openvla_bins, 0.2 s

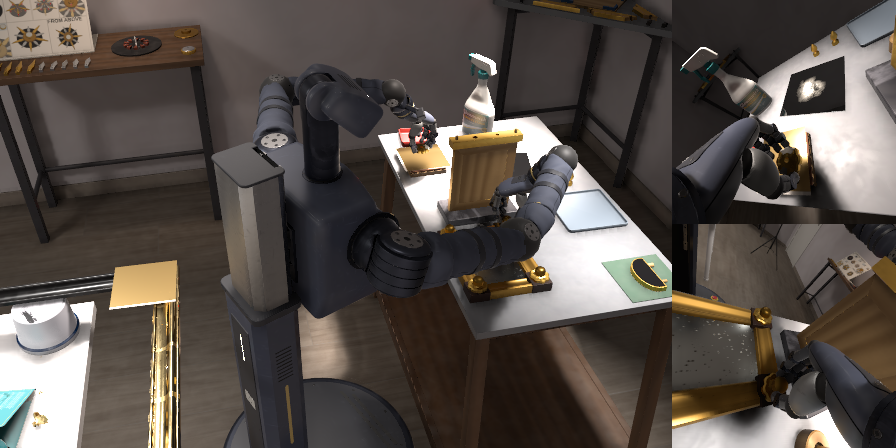R 447 -15 1798, 2 80 60, -91 -24 34, 20, tips 15 28 124, 21 63 125, 4 62 125, -12 61 121, -27 63 110. L 251 -228 2011, 2 80 60, -83 35 -43, 39, tips 15 -20 124, 21 -74 125, 4 -75 126, -12 -69 122, -28 -71 109. Base. Camera 1887, -2 -80 -60

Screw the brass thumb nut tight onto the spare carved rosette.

129 128 128 128 178 165 8 129 137 126 128 124 127 129 126 127 128 128 128 128 128 128 128 128 128 128 128 128 65 128 128 128 128 128 128 128 128 128 128 128 128 128 128 128 128 128 128
